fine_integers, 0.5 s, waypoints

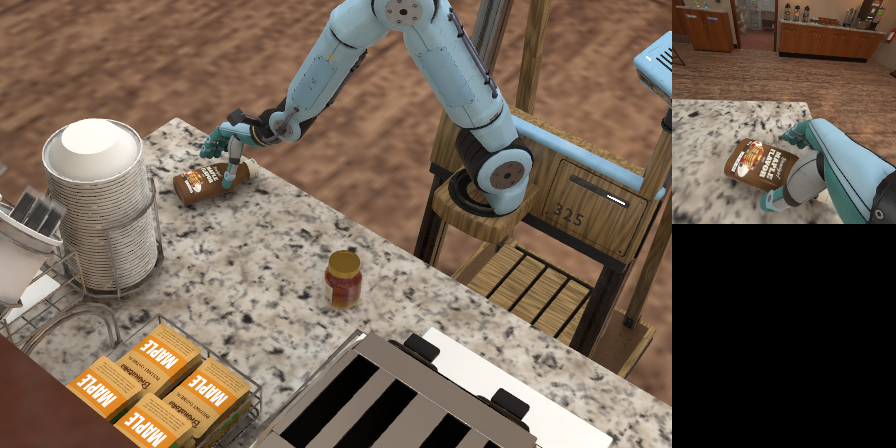R 511 -534 895, 46 -19 -87, -38 -92 0, 86, tips 15 -3 125, 21 97 125, 4 98 125, -12 98 122, -28 100 105. Camera 1490 478 2147, -57 -41 -71, -62 78 5
51130,-53437,89508,28850,-5718,7708,8578,1523,-342,12462,2097,9652,12534,403,9819,12524,-1242,9814,12163,-2820,9969,10474

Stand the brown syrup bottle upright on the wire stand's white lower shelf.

52615,-54032,86725,28844,-5720,7729,6823,1525,557,12448,2092,8670,12532,408,8844,12522,-1238,8835,12159,-2815,9618,10686
